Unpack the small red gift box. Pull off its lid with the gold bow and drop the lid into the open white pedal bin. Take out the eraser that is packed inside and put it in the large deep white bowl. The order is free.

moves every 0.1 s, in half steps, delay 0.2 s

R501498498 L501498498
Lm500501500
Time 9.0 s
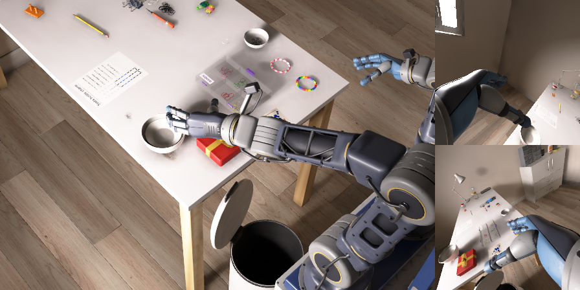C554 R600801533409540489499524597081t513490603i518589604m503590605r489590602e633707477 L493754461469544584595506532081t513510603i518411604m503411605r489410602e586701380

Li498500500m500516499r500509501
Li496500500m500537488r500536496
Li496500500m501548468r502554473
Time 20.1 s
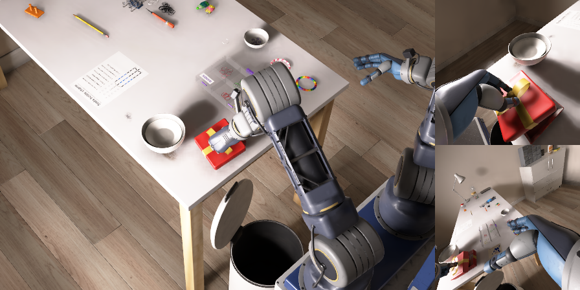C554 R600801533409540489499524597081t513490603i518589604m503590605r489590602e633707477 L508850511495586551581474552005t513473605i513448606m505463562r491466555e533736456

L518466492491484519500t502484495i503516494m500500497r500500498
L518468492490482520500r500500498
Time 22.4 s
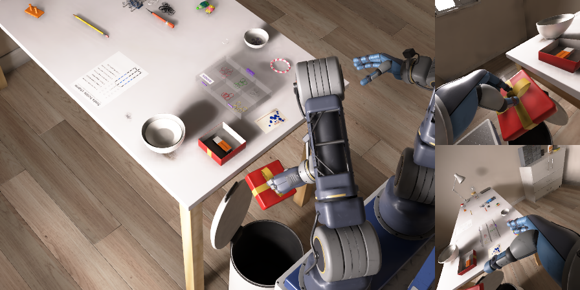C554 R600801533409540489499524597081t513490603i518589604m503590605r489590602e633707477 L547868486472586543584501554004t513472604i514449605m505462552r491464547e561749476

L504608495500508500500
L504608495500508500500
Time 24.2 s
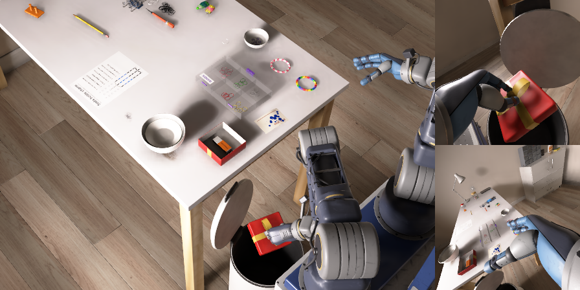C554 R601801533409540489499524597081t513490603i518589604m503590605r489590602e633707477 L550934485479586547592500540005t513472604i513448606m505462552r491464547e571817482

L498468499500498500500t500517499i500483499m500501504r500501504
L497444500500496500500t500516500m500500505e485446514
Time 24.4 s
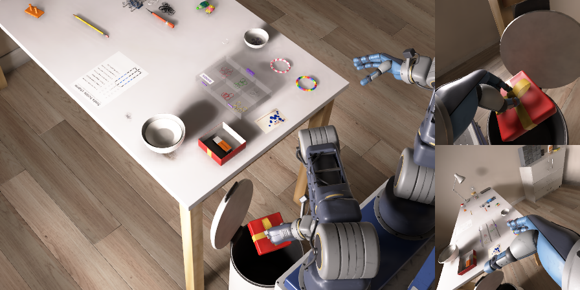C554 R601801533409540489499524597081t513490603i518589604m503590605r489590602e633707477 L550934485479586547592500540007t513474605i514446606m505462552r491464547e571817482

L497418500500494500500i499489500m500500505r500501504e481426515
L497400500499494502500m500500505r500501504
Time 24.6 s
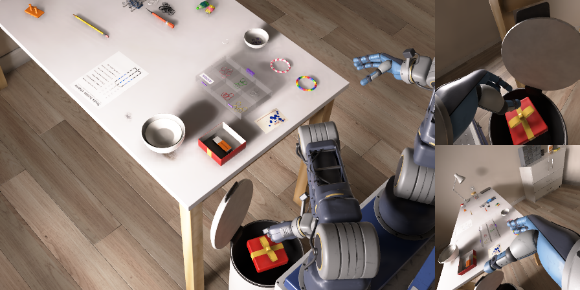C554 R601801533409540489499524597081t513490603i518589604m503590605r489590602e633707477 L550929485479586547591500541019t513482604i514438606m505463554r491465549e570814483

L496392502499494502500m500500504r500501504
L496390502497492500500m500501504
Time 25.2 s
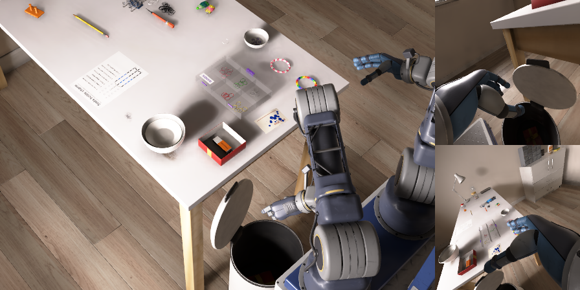C554 R601801533409540489499524597081t513490603i518589604m503590605r489590602e633707477 L548895485475587543588501547031t513491604i513431606m505464562r491466555e565782486

L496392502499494502500e485394466
L495392503499494502500e486396458
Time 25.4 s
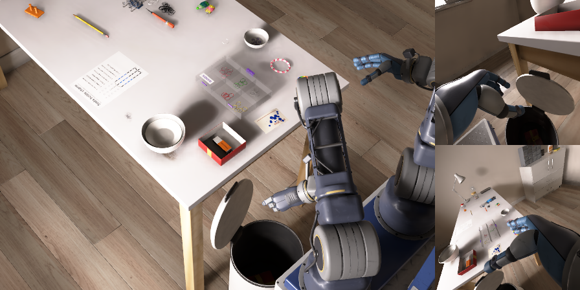C554 R601801533409540489499524597081t513490603i518589604m503590605r489590602e633707477 L548883485474587542587502550031t513491604i513431606m505464562r491466555e564770484

L492392506500492500500e485398450
L488392511500492500500
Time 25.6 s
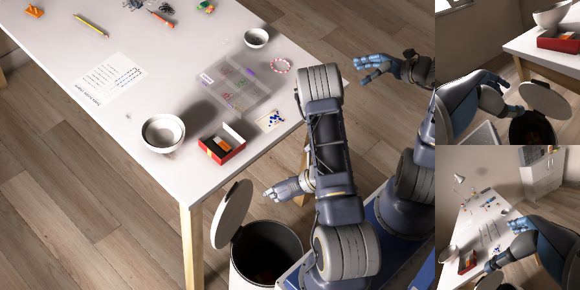C554 R601801533409540489499524597081t513490603i518589604m503590605r489590602e633707477 L547871486472587541585503552031t513491604i513431606m505464562r491466555e563758480

L476398519499490502500
L466408529499490502500
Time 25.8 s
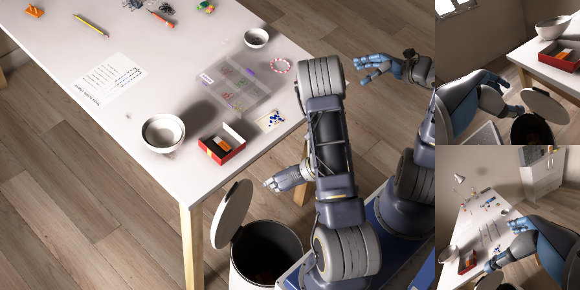C554 R601801533409540489499524597081t513490603i518589604m503590605r489590602e633707477 L546859487471587540584502555031t513491604i513431606m505464562r491466555e561747474

L449438546499488502500
L433472561497488503500
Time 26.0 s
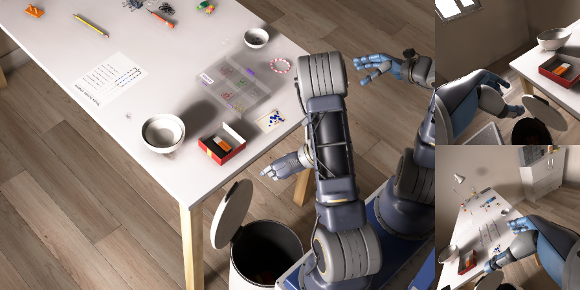C554 R601801533409540489499524597081t513490603i518589604m503590605r489590602e633707477 L543849489469587538582503558031t513491604i513431606m505464562r491466555e560736468

L428508567497488503500
L429532565499490502500
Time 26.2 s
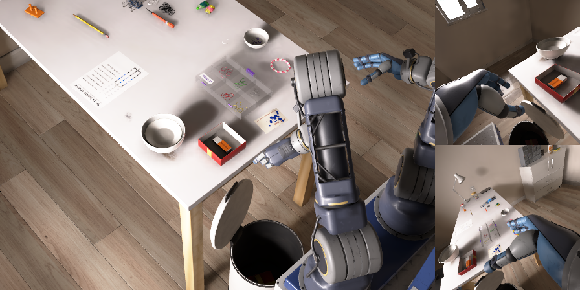C554 R601801533409540489499524597081t513490603i518589604m503590605r489590602e633707477 L537843495467587536579504561031t513491604i513431606m505464562r491466555e557731463

L429544563500494500500
L433548561500494500500
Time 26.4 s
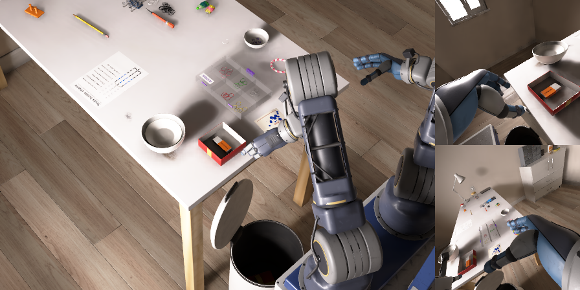C554 R600801533409540489499524597081t513490603i518589604m503590605r489590602e633707477 L528845503465587534576505565031t513491604i513431606m505464562r491466555e554735465

L445542550
L461534535500496500500
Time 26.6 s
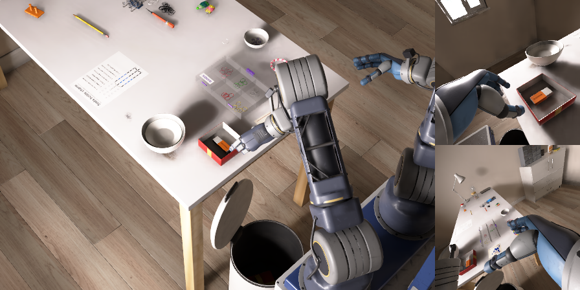C554 R600801533409540489499524597081t513490603i518589604m503590605r489590602e633707477 L520851510465588532574505567031t513491604i513431606m505464562r491466555e550741469

L480518517
L493504505
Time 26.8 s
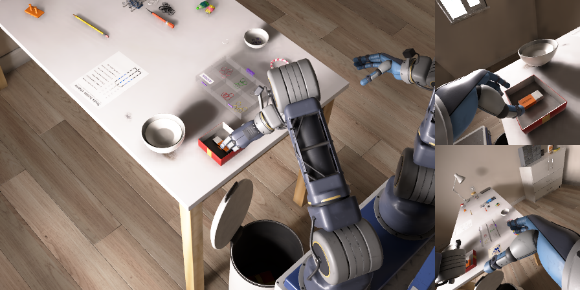C554 R600801533409540489499524597081t513490603i518589604m503590605r489590602e633707477 L515855515464588532573506568031t513491604i513431606m505464562r491466555e547748472

hold
hold
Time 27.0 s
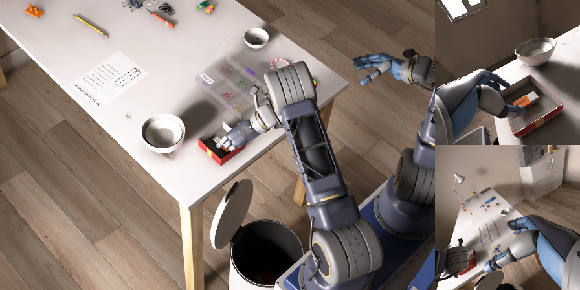C554 R600801533409540489499524597081t513490603i518589604m503590605r489590602e633707477 L513857516464588531572506569031t513491604i513431606m505464562r491466555e546752473

hold
L492510509502500501500t500495500i500504500
L484524518
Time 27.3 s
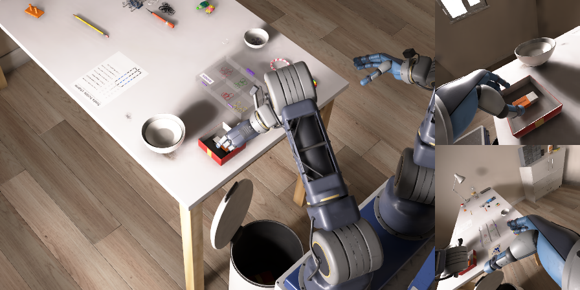C554 R601801533409540489499524597081t513490603i518589604m503590605r489590602e633707477 L513857517464588531573506569031t513491604i513431606m505464562r491466555e545752473

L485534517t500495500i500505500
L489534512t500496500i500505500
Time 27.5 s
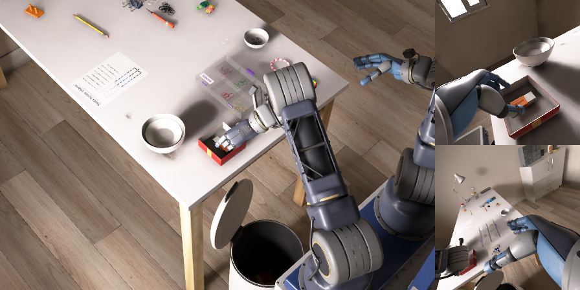C554 R601801533409540489499524597081t513490603i518589604m503590605r489590602e633707477 L512859518463587532572506569029t513489605i513432606m505464562r491466555e545753474

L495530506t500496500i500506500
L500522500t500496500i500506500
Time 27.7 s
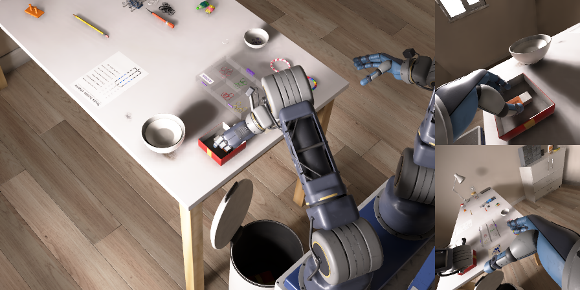C554 R601801533409540489499524597081t513490603i518589604m503590605r489590602e633707477 L510863520463588531572506569024t513486605i513435606m505464562r491466555e545757475

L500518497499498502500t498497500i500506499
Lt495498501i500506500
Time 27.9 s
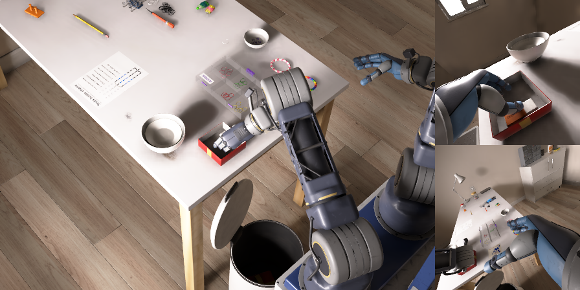C554 R601801533409540489499524597081t513490603i518589604m503590605r489590602e633707477 L510865521463587532573505569019t516483604i513439606m505464562r491466555e544760476

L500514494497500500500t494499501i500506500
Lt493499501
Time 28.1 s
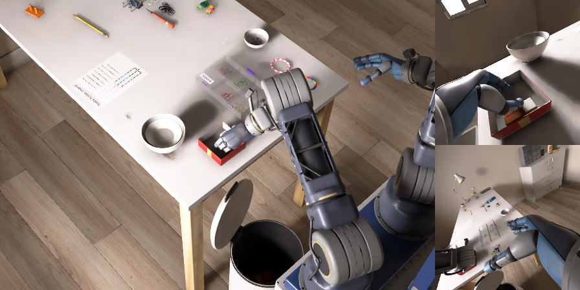C554 R601801533409540489499524597081t513490603i518589604m503590605r489590602e633707477 L510865521462587532572506569014t519480604i513442605m505464562r491466555e544761477

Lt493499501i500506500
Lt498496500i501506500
